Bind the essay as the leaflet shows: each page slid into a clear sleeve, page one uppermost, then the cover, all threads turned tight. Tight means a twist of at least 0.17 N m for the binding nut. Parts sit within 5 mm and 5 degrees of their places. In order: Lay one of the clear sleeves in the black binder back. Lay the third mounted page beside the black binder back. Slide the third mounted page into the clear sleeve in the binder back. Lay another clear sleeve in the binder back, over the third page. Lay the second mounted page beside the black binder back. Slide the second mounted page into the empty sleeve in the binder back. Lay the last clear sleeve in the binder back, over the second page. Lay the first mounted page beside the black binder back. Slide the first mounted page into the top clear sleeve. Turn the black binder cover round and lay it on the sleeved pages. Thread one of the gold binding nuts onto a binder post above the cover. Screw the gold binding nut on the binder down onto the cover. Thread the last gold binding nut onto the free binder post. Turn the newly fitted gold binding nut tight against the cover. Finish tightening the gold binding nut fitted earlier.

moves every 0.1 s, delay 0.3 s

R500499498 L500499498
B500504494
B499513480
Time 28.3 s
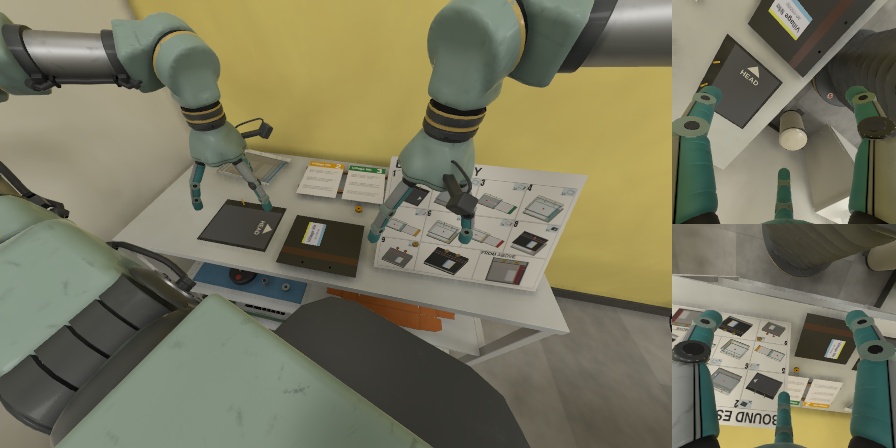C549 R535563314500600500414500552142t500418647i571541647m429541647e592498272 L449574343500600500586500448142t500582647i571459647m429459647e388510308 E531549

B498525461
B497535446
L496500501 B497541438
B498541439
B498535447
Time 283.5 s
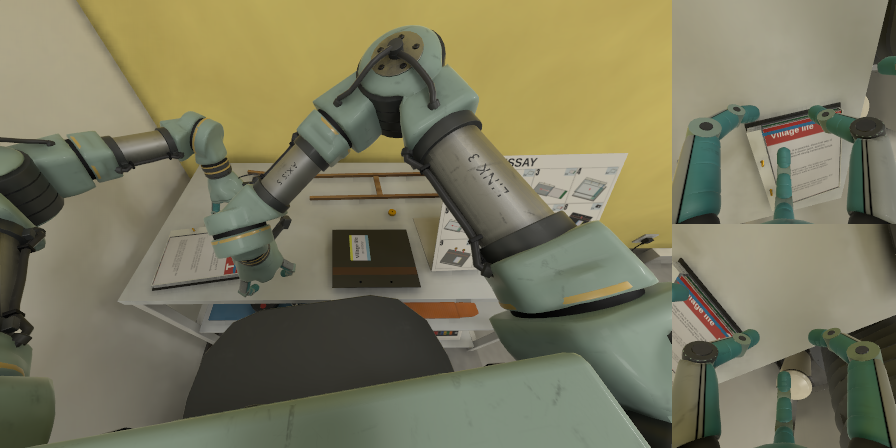C551 R462614311488597521549524416063t500460646i534520646m465520647e521520324 L440614348513597480549476416063t500540646i534480647m466480647e394542300 E492551

B490478421
B490478422
B491479426
L501498499500500500500 B492481432
L500499499 B493483440
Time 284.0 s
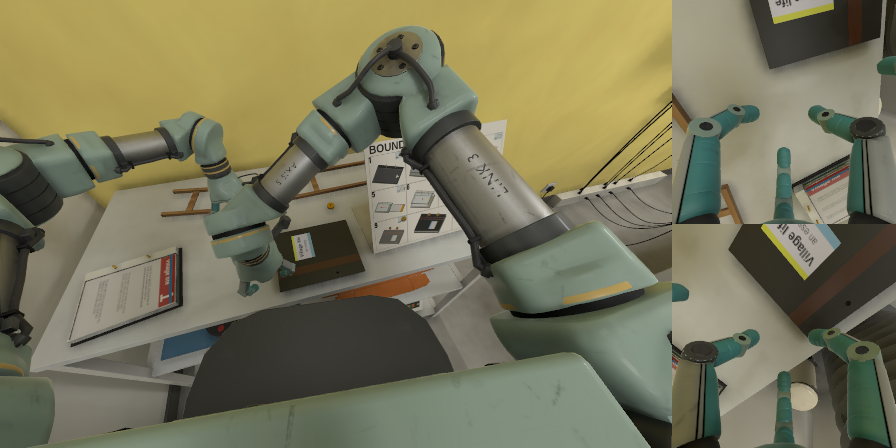C551 R461614310488597521549524416063t500460646i534520646m465520647e519520324 L439614348512597479549476416063t500540646i534480647m466480647e392542298 E492551

B494486451
B495490464
B497494478
hold
hold
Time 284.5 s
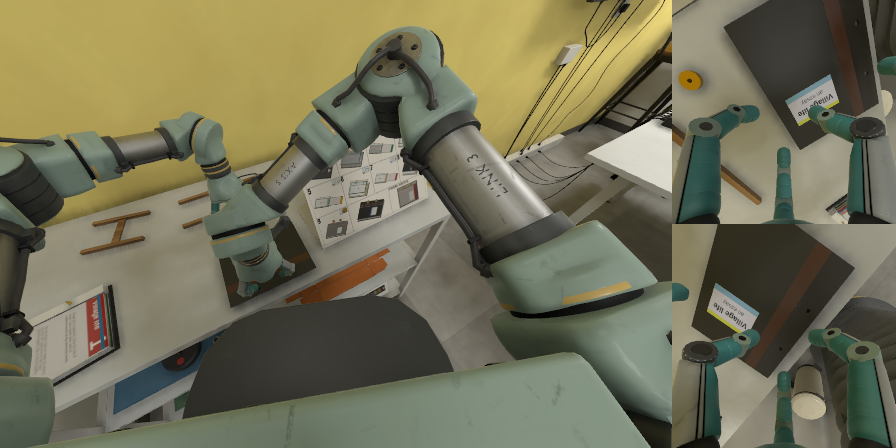C551 R461614310488597521549524416063t500460646i534520646m465520647e520520324 L438614348512597479549476416063t500540646i534480647m466480647e393542300 E492551

hold
hold
hold
hold
hold
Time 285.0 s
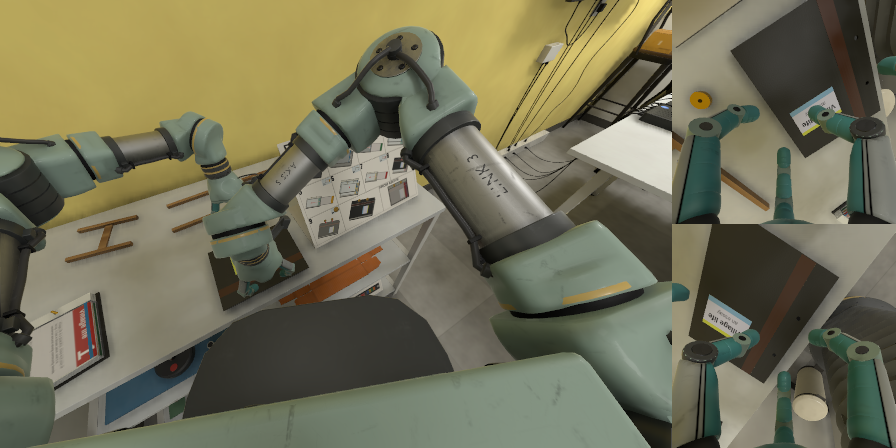C551 R461614311488597521549524416063t500460646i534520646m465520647e523520323 L439614348513597479549476416063t500540646i534480647m466480647e396542301 E492551

hold
R500509499 L501509499
R501520498 L502520498
R501529498 L503529498
R501530498 L502530499
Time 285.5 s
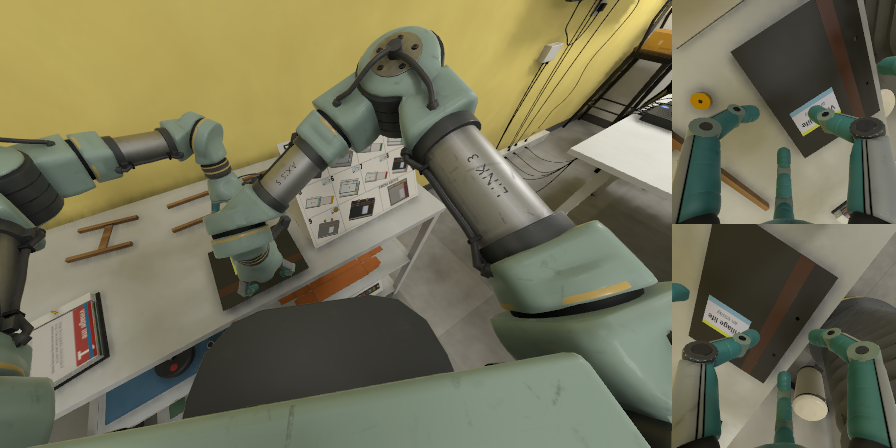C551 R461614311488597521549524416063t500460646i534520646m465520647e522520324 L439614348512597479549476416063t500540646i534480647m466480647e395542301 E492551

R501527499 L501527499
R501522499 L501522499
R501513499 L501513498
R501506499 L502506498
R500501501 L502501497
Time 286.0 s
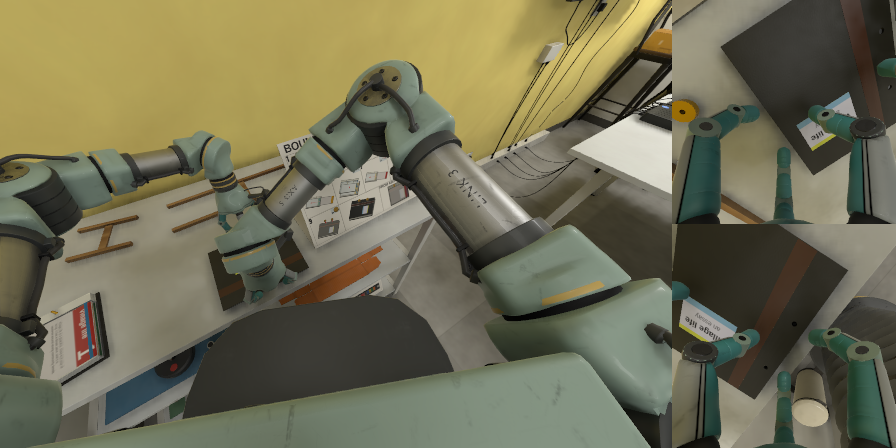C551 R461625310488597521549524416063t500460646i534520646m465520647e520528324 L439625348512597479549476416063t500540646i534480647m466480647e396548302 E492551

R499499503 L503499495
R498499504 L504499494
R498499504 L504498494
hold
Lm500501500
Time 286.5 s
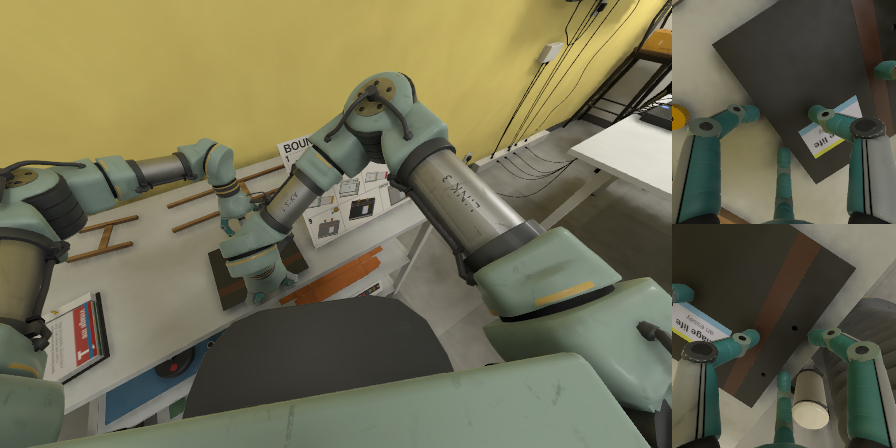C551 R461628311488597521549524416063t500460646i534520646m465520647e519531325 L440628347512597479549476416063t500540646i534480647m466480647e396550302 E492551

hold
Ri500498500m500498499 Li501502500
Li501503500m500503500
Rm500497499
Ri500497500m499497500
Li500503500m500504499
R501496500m499497500 L502496498
R501491500i500497500m500496500 L502491498i500504500
R501482500i500496500 L502483498m500504500
R501472500 L502473497m500504500
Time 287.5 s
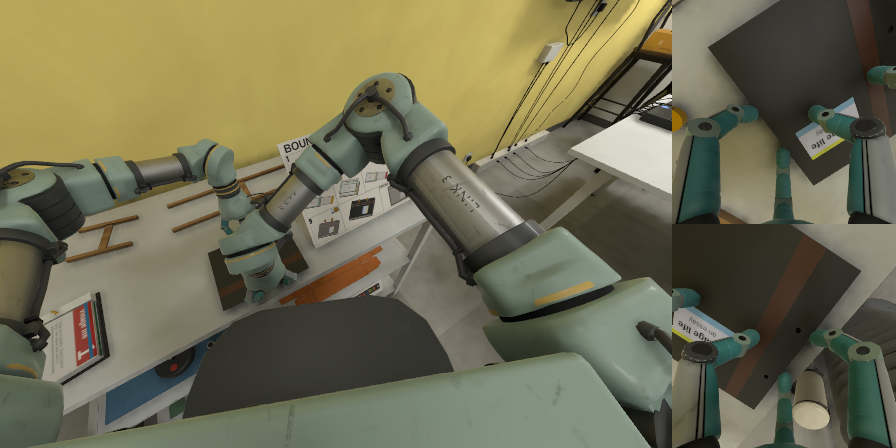C551 R460628312488597521549524416065t500460646i535521647m465521646e519532325 L440628346512597480549476416065t500540646i535479647m465479647e396550302 E492551

R504465501500496501500 L501465494499496500500
R510462501500490501500 L499462490499490500500m500504500
R516463501500483501500i500496500m500496500e526468501 L498463484499484500500
R519467502501479500500e530470502 L497467480500479500500i500504499
R520470503501477500500e532474502 L498471477500477500500
